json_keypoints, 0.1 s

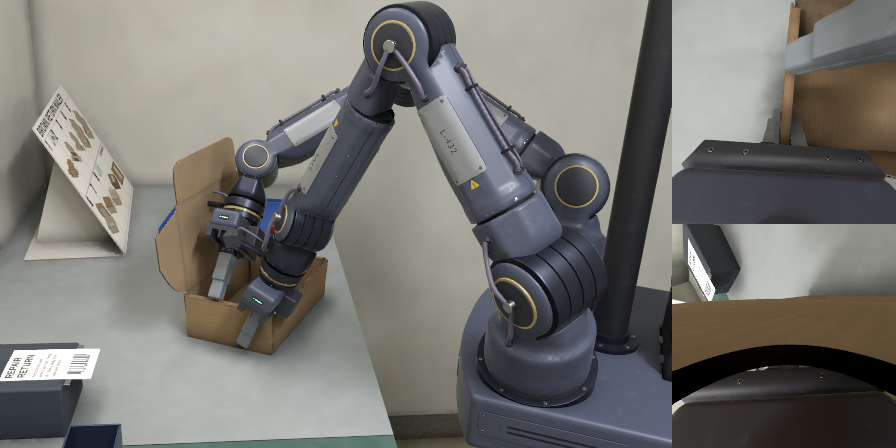R 556 126 86, 0 64 -77, 0 -77 -64, 0. L 499 133 24, 41 0 -91, 1 -100 0, 10. Base. Camera 20 1105 632, 31 -88 -36, -94 -34 4
{"right": {"points": [556.1, 48.4, 178.1, 556.4, 133.2, 92.6, 556.4, 117.9, 79.8]}, "left": {"points": [450.3, 133.3, 133.4, 499.3, 118.6, 23.9, 499.2, 148.2, 23.9]}, "base": [0.0, 0.0, 0.000]}

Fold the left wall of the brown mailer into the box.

{"right": {"points": [555.7, 51.3, 160.8, 555.5, 133.4, 72.7, 555.5, 117.3, 60.1]}, "left": {"points": [451.4, 131.7, 133.4, 500.4, 117.1, 23.9, 500.4, 146.4, 23.9]}, "base": [0.0, 0.1, 0.000]}
